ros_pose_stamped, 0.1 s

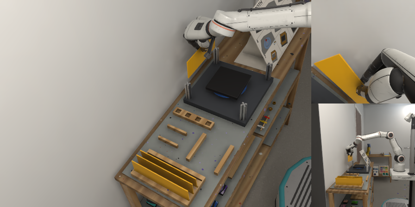R 755 72 232, 8 -41 -91, 99 -3 10, 0, tips 21 58 176, 24 77 178, 9 64 89, -14 60 80, -31 59 73. Base. Camera 158 1031 1159, 47 -48 -74, -81 -57 -15
pose: {position: {x: 0.7549, y: 0.0720, z: 0.2320}, orientation: {x: 0.707, y: 0.674, z: -0.115, w: 0.181}}
gripper: {position: 0.0000}
thumb: {thumb_x: 0.0214, thumb_y: 0.0577, thumb_z: 0.1760}
index: {index_x: 0.0237, index_y: 0.0770, index_z: 0.1777}
middle: {middle_x: 0.0092, middle_y: 0.0643, middle_z: 0.0894}
ring: {ring_x: -0.0140, ring_y: 0.0602, ring_z: 0.0799}
little: {little_x: -0.0309, little_y: 0.0592, little_z: 0.0725}
base: {forward: 0.0000, left: 0.0000, turn_left: 0.000}

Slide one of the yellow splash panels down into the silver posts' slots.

pose: {position: {x: 0.7549, y: 0.0724, z: 0.2314}, orientation: {x: 0.705, y: 0.675, z: -0.117, w: 0.183}}
thumb: {thumb_x: 0.0232, thumb_y: 0.0742, thumb_z: 0.1698}
index: {index_x: 0.0260, index_y: 0.0608, index_z: 0.1713}
middle: {middle_x: 0.0091, middle_y: 0.0642, middle_z: 0.0892}
ring: {ring_x: -0.0147, ring_y: 0.0599, ring_z: 0.0802}
little: {little_x: -0.0302, little_y: 0.0588, little_z: 0.0730}
base: {forward: 0.0001, left: -0.0001, turn_left: 0.000}
